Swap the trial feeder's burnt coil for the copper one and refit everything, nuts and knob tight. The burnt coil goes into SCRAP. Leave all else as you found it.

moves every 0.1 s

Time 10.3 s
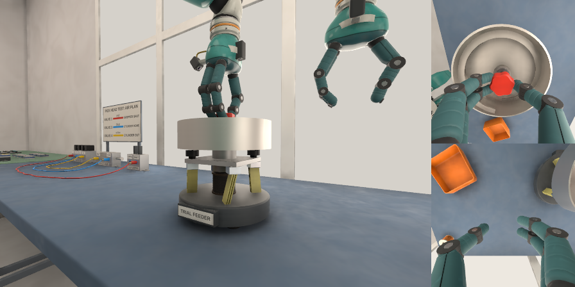C501 R560480336500600499413500549048t500467645i512532646m488532646e604437277 L504485345500600500548500588030t500524645i512476646m488477646e446430299

L499499500500440500500
L500499500500440500500
L500499499500440500500e504489493
L500499499500440500500m500527489
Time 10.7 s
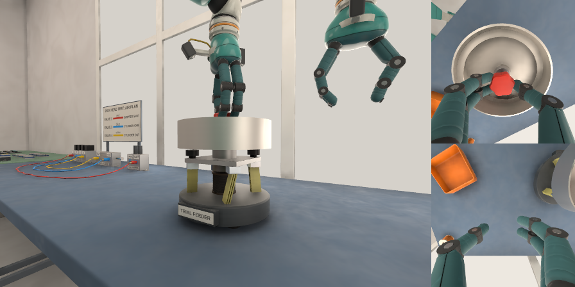C501 R560479336500600499413500549048t500467645i512532646m488532646e604437277 L504485345500600499463501593030t500524645i512476646m488477646e447426297

L500500499500441500500i500527489
L500500499501440500500
L500499499500440500500t500474489i500521493m500521493e508488491
L500499499500440500500t500491497i500508498m500507498
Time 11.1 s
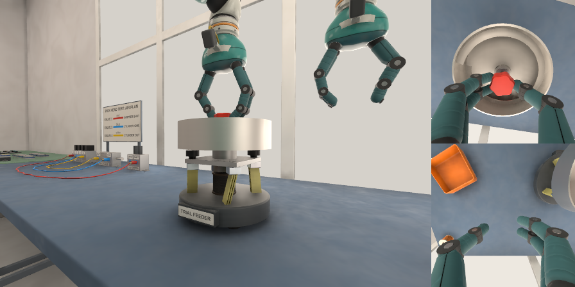C501 R560480336500600499413500549048t500467645i512532646m488532646e604437277 L503485345501600500405501530030t500524645i512476646m488477646e450422294

L501500499500444500500t500501500i500499500m500499500
L501500499500465500500t500502500i500498500m500498500
L500500499500487500500t500502500i500496500m500496500
Lt500503500i500496500m500496500
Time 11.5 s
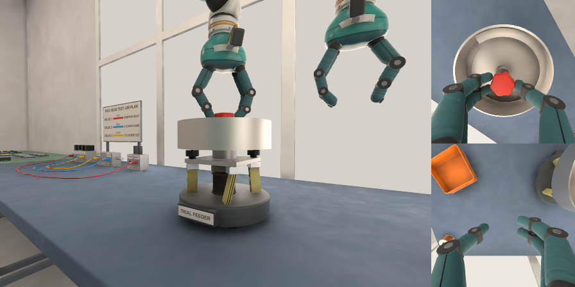C501 R560480336500600499413500549048t500467645i512532646m488532646e604437277 L503485345501600500403501477036t500527645i512474646m488474646e452419292

L500500500t500505500i500495500m500495500
L500500500500504501500
L500500501500525501500e493509507
L500500501500547500500
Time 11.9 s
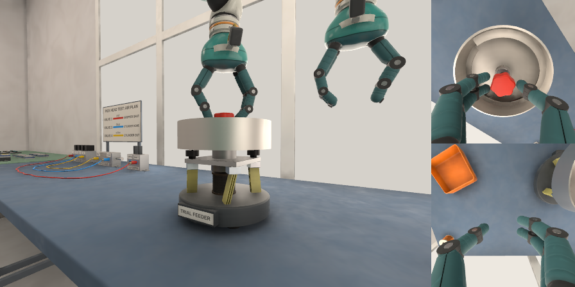C501 R560480336500600500413500549048t500467645i512532646m488532646e604437277 L504485345500600500400500492045t500532645i512470646m488470646e451421293

L499500502500557499500
L500500501500559500500
L500500500500560500500
L500500500500560500500
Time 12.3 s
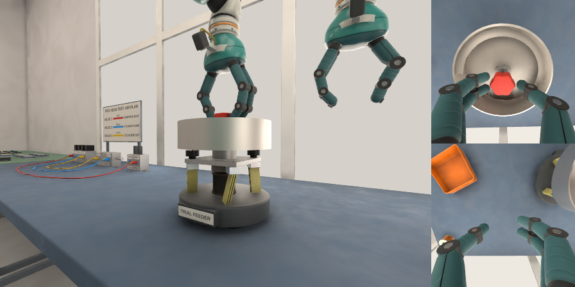C501 R560480336500600500413500549048t500467645i512532646m488532646e604437277 L504485345500600500429500570046t500532645i512469646m488469646e447426297

L500500501500560500500
L501500501501560500500
L501500500501560500500
L501500500500559500500e499507504
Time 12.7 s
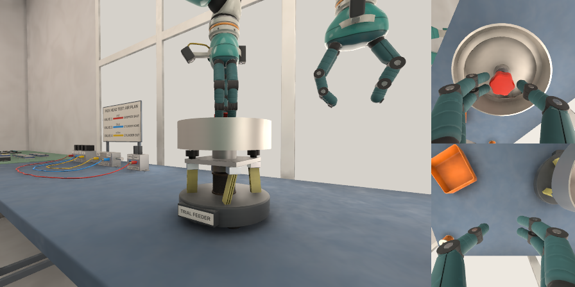C501 R560480336500600500413500549048t500467645i512532646m488532646e604437277 L504485345500600500498500600046t500532645i512469646m488469646e445430299

L500500500500559500500
L501501499500560500500
L500500499500560500500e500505503
L501500500500560500500
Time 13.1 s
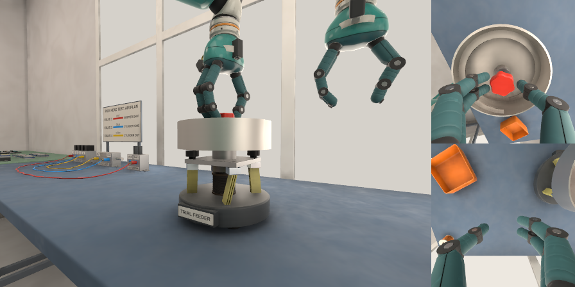C501 R560480336500600499413500549048t500467645i512532646m488532646e604437277 L504485345500600499582500557046t500532645i512469646m488469646e445433301

L501499499501560500500
L500500499501560500500
L499500499500560500500e497505502
L499501499500560500500
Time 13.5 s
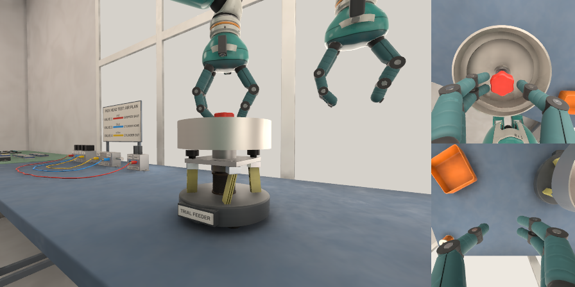C501 R560479336500600499413500549048t500467645i512532646m488532646e604437277 L504485345500600500596500472046t500532645i512469646m488469646e444436302

L500500500500560500500
L500500500500559500500
L499500500500560500500
L499500500500560500500t500497500i500504500m500504500e497505501
